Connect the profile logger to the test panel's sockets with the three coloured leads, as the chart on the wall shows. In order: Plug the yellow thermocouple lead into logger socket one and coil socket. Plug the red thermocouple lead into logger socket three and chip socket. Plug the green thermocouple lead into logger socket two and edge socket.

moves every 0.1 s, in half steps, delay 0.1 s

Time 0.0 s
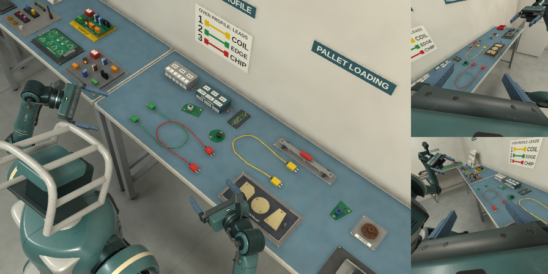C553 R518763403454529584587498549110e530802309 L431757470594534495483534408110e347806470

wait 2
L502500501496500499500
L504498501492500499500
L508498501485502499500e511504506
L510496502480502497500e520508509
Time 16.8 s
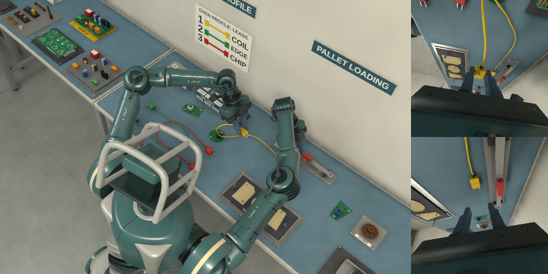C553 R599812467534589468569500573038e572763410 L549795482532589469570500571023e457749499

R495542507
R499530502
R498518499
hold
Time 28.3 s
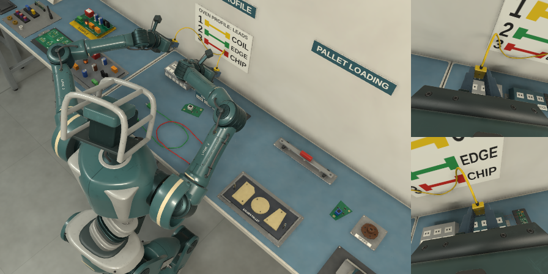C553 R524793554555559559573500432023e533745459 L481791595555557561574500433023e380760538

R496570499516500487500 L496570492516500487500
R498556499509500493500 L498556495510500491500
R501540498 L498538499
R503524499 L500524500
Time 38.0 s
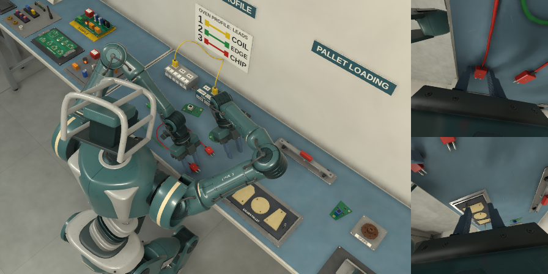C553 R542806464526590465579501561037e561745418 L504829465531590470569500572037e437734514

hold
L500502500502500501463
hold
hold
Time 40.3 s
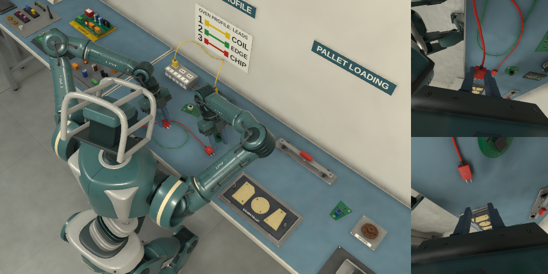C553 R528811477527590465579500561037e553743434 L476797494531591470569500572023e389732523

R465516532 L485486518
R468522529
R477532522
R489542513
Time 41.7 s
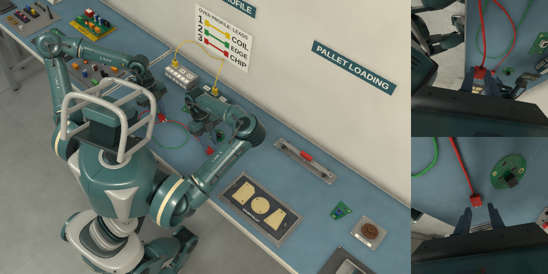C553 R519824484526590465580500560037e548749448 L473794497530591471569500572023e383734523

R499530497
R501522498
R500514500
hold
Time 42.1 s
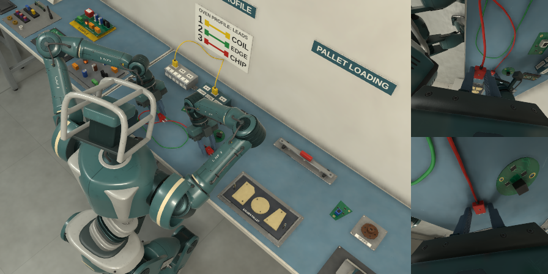C553 R519829483526590464581500559037e549751450 L473794497530591471569500572023e383734523

hold
R500504500500500500463
hold
hold
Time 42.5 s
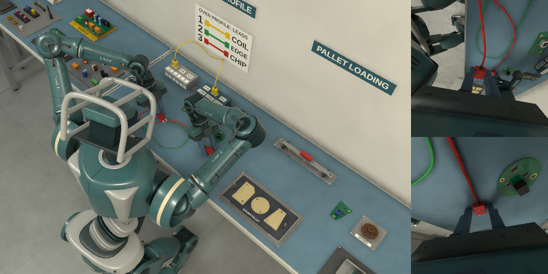C553 R518830483526590464581501559034e548752450 L473794497530591471569500572023e383734523

hold
hold
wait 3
R501488504 L500496500
R497472508503500499500 L500492500
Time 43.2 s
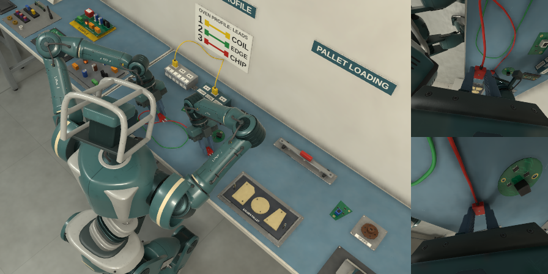C553 R518830483525590464581501559023e548752450 L473794497530591471569500572023e383734523

R492446510504504499500e490468488 L499484502503502499500
R490430511508508501500e488460481 L496478505506506500500
R491424512515514501500 L490472511515514501500
R497426509522518499500 L486470516522522504500
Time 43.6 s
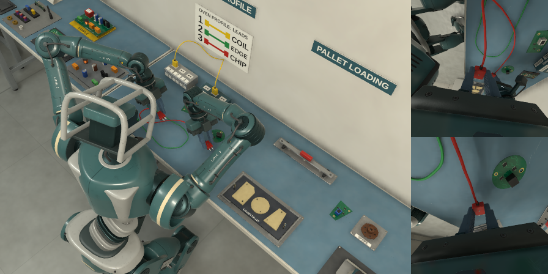C553 R517818486524591467583498556023e547744446 L472791498529592473572498570023e382733522

R499426508525522501500 L482468519525526503500
R499428508527524501500 L482466519526526503500
R499428508527526501500 L482466521526526503500
R499428508527524501500 L482466521526526505500
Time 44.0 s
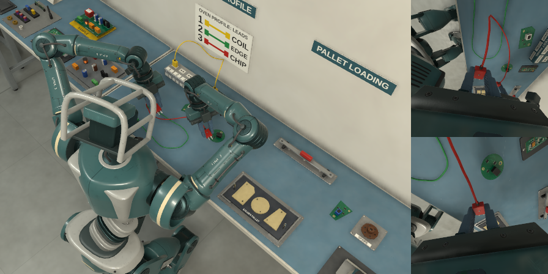C553 R517804487520596479590490543023e548739438 L469785501524596483582489556023e381731520

R501426509528524500500 L482468521524526504500e497498497
R501426509528524500500 L482468519525526503500e496506505
R499428508527524501500 L482468519525526503500e493504502
R499428508527524501500 L482466521526526503500e493498495
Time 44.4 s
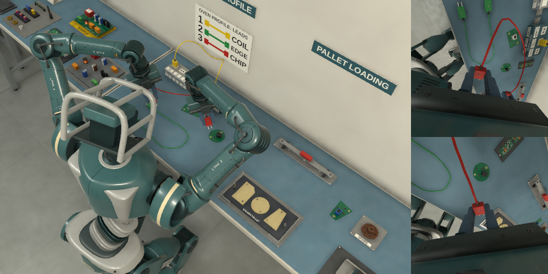C553 R517789489518598495596484523023e547733429 L465778506520598497591482537023e381730519

R499428508527524501500 L482466521526526503500e494502500
R499430508527524501500 L482468519525524503500e495508507
R499444508522520499500 L486476516520518503500e496506505
R500458506515514499500 L490482511514514503500
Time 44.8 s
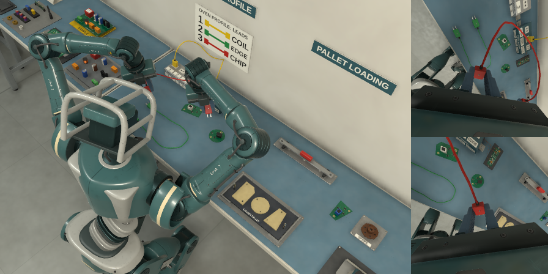C553 R517774491518598511598482502023e546728421 L461771510519597512596479516023e379731519

R501478503
R500494500502502501500 L499496502503502499500
hold
L500500500500500500500
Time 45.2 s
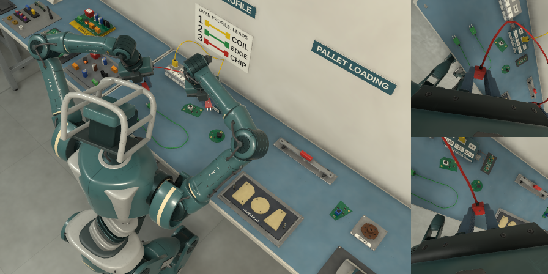C553 R517768492519597517598482495023e544726419 L460768511519597517597479508023e379731519

hold
hold
hold
hold
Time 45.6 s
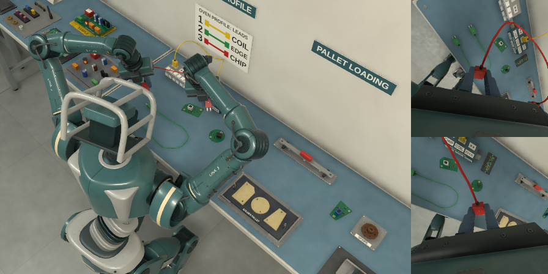C553 R517769492519597517598482495023e544726419 L460768511519597517597479508023e379731519

hold
B499503498
B496509496
B493515492
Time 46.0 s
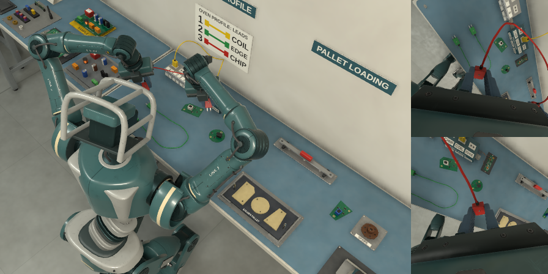C553 R516769491519597517598482494023e543726419 L460768511519597517597479508023e378731520

B491522489
B489527486
B488531485
B486534483
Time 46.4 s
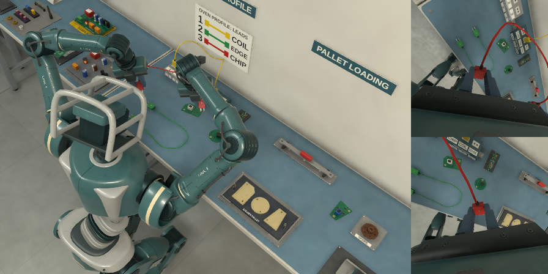C553 R510769491519597516598482492023e535726418 L454768513520597516598479505023e372731523

B486536482
B485537481
B486536482
B486534483
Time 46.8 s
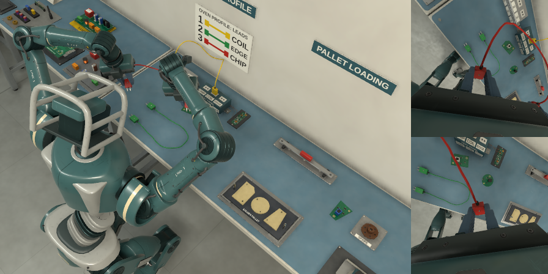C553 R497769491520597515597482486023e519726417 L443768515521597515598479500023e362731530

B488531484
B489527486
B491522489
B494516492
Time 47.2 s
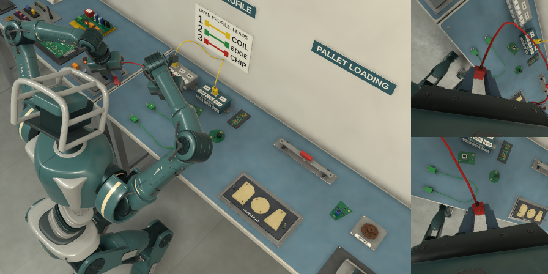C553 R486768492521597514597482482023e505726416 L433768519522597514598479495023e353731537

B496509495
hold
R503500499
hold
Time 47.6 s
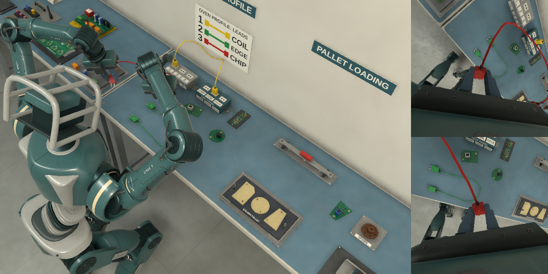C553 R482769492521597514596482480023e500726416 L429768519522597514598479494023e350731539

hold
hold
hold
R501500503 L503500503
R512500515504504499500 L515500518504504499500
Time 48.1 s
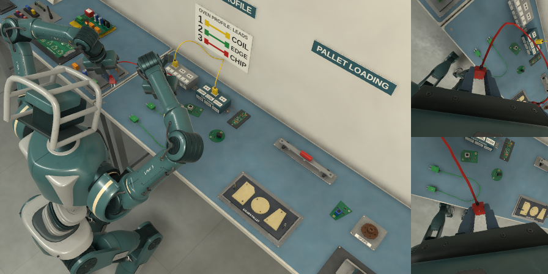C553 R483769492521597514596482480023e500727416 L430768519522597514598479494023e350731539

R524502532509508499500 L529500536509510499500
R538502554513512498500 L550500561515514499500
R549502571516514497500 L565502579519518501500
R555502577518516496500 L572502588522522499500
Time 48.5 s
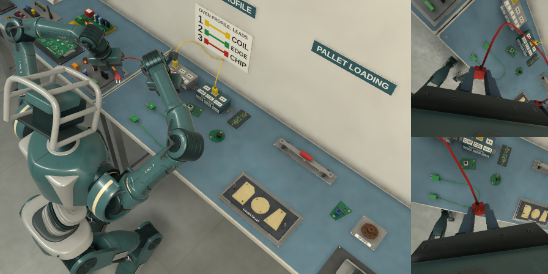C553 R487769498522596518595483474023e500727419 L436768527523596518597479487023e354732541

R557502578520518497500 L574502589522522499500e545506510
R555500577520518497500 L572500588522522497500e544506508
R555502576520518497500 L572500588522522497500e546508508
R555502577520516497500 L574500589522522497500e548512509
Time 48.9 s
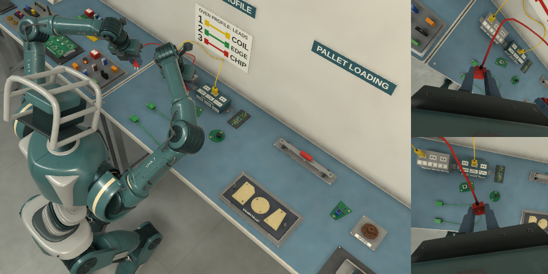C553 R499769514527593527591485460023e500730427 L451769545527592528593483469023e364733543

R555502577520516497500 L574500589522522497500e552514508
R555500577520516497500 L575500587522522497500e553516507
R555498577520518497500 L575500587522522497500
R554500575520518497500 L573500586522522497500
